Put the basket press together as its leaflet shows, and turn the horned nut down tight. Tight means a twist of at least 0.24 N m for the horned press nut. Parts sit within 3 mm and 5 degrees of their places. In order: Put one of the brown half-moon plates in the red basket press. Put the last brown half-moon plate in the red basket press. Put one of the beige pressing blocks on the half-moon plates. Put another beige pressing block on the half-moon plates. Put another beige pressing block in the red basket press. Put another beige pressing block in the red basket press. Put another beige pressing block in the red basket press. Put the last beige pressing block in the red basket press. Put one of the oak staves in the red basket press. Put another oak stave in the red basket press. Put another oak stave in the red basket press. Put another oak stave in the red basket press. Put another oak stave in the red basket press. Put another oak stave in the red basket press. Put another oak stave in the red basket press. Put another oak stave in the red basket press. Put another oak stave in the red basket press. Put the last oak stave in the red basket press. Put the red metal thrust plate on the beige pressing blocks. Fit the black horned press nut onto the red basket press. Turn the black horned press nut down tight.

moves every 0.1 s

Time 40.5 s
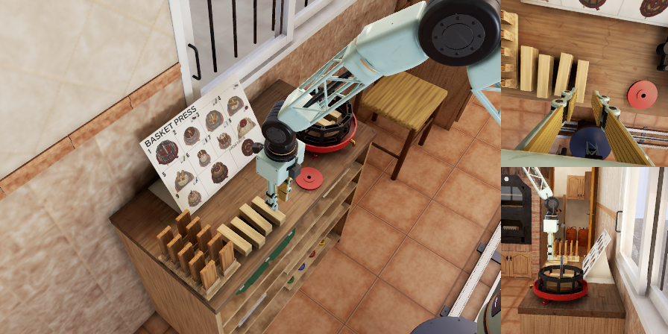C551 R518774436501600501564498577036e584596405

R496514487
R499507496
hold
hold
hold
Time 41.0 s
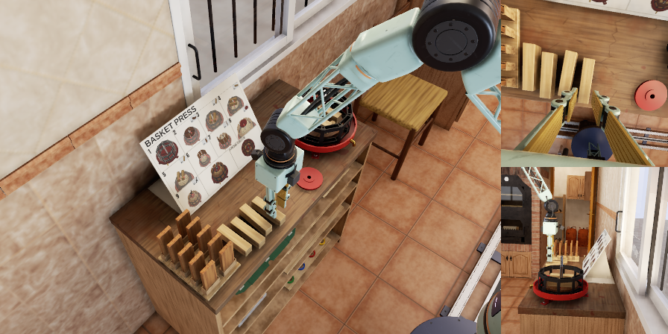C551 R518777434500600500564500577036e582598404

R500507500
R500514500
R499518500
R500516500
R500509500
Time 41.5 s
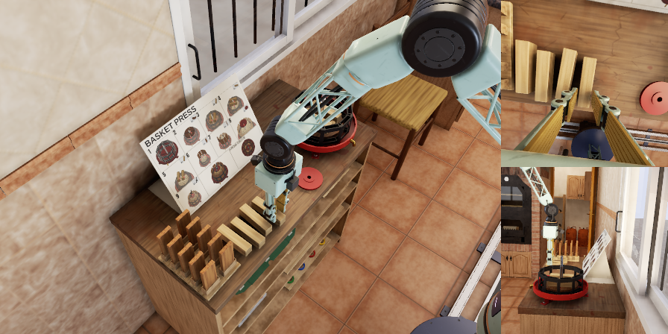C551 R517784434501600500564500577036e579602405

hold
hold
R500500500500500500464
R500501500
hold
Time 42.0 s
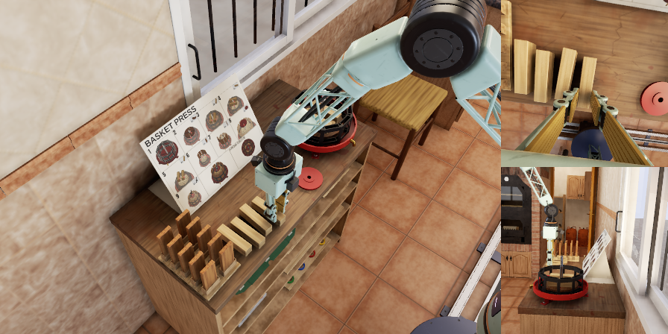C551 R517784434500600500564500577029e579603405

hold
hold
hold
R500499500
R500493501
R501484504500502500500
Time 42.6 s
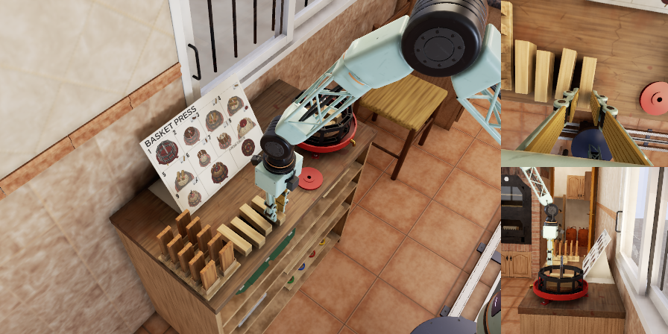C551 R517782434500600500564500576029e579602405

R505473515500507500500
R510466527500513500500
R513464537499517500500
R514465541500519500500
R514467543500519500500
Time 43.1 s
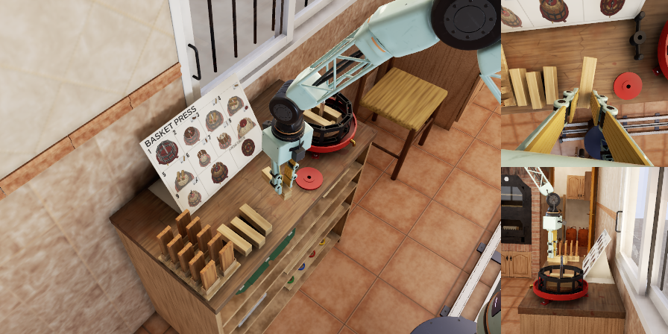C551 R523765450499600499583501556029e591593411

R514469543501519499500
R514471542501519499500
R513471542501520499500
R514470542501519499500
R514472543501519500500
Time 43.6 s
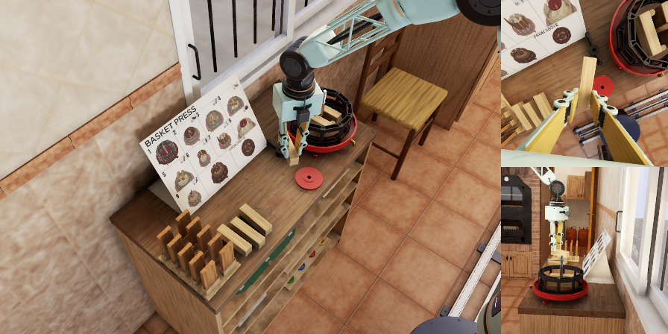C551 R531749472500600499597500524029e602588419

R514473543501519500500
R514472542501519500500
R514472542501519499500
R514472542501520499500
R514472542501520499500
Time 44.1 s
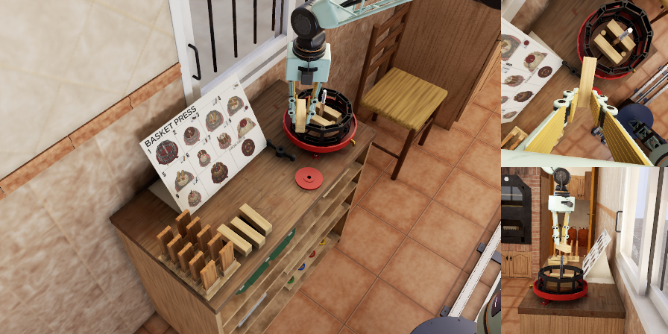C551 R538735495500600499599500488029e611586428

R514472542501519500500
R514473543501519500500
R514474543501519500500
R514478542501519499500
R514484541501519499500
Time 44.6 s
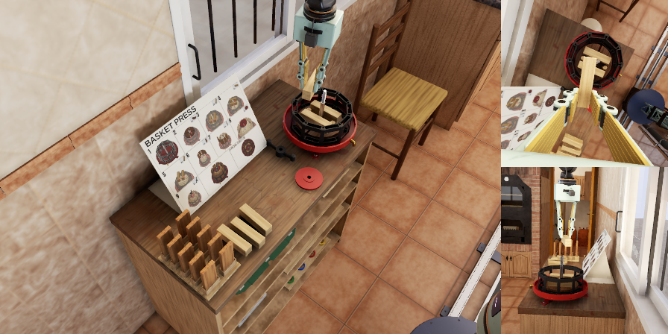C551 R546721517500600499589499454029e618587437

R513498539502518500500
R512513535502516500500
R508532526502511500500
R505547517501507500500
R502556508501504500500
